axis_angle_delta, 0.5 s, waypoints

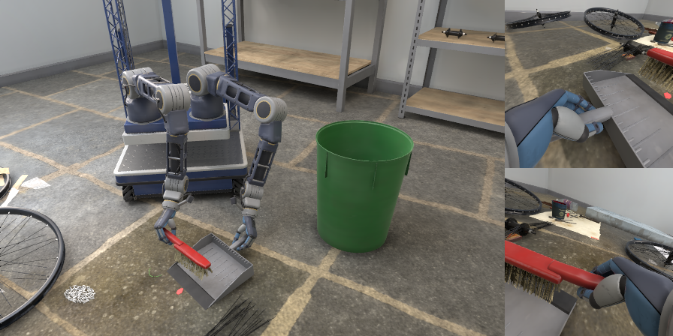R 712 -14 114, 44 27 -86, 60 -80 5, 0, tips 13 33 103, 18 44 104, 4 39 102, -10 37 101. L 688 223 53, 28 -68 -68, -79 -56 24, 11, tips 13 -28 104, 18 -57 105, 3 -46 106, -10 -47 102. Camera 1801 205 1026, -86 7 -50, 9 100 -2

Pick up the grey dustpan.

right position: 1.0 -1.5 -0.3; rotation: 0.63 -0.78 -0.01 0.4; thumb: 0.4 2.0 -0.9; index: -0.2 -2.0 -1.1; middle: 0.0 -0.1 0.0; ring: 0.0 0.0 0.0
left position: -0.2 0.3 0.2; rotation: 0.14 0.99 -0.10 0.8; gripper: 0.0; thumb: 0.2 -2.7 -1.3; index: -0.1 2.0 -0.7; middle: 0.1 0.7 -0.3; ring: 0.0 0.0 0.0
